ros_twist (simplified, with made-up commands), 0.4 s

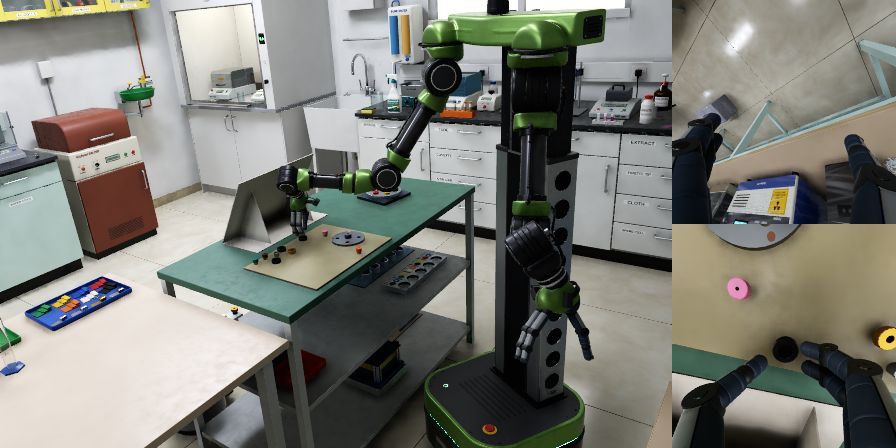R 526 -506 50, 0 0 -100, 65 76 0, 35, tips 0 -26 145, 12 25 146, -12 26 147. L 372 634 126, 25 28 -93, -95 23 -19, 126, tips 0 75 145, 12 -74 147, -12 -74 147. Base. Camera 1110 1389 848, -33 -87 -37, -92 39 -9

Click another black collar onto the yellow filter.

right_twist: {linear: {x: 0.003, y: 0.001, z: -0.034}, angular: {x: 0.00, y: 0.00, z: 0.00}}
right_gripper: {position: 0.035}
right_thumb: {thumb_x: 0.000, thumb_y: 0.000, thumb_z: 0.000}
right_index: {index_x: 0.000, index_y: 0.000, index_z: 0.000}
right_middle: {middle_x: 0.000, middle_y: 0.000, middle_z: 0.000}
left_twist: {linear: {x: 0.000, y: 0.000, z: 0.000}, angular: {x: 0.00, y: 0.00, z: 0.00}}
left_gripper: {position: 0.126}
left_thumb: {thumb_x: 0.000, thumb_y: 0.000, thumb_z: 0.000}
left_index: {index_x: 0.000, index_y: 0.000, index_z: 0.000}
left_middle: {middle_x: 0.000, middle_y: 0.000, middle_z: 0.000}
cmd_vel: {linear: {x: 0.000, y: 0.000}, angular: {z: 0.000}}
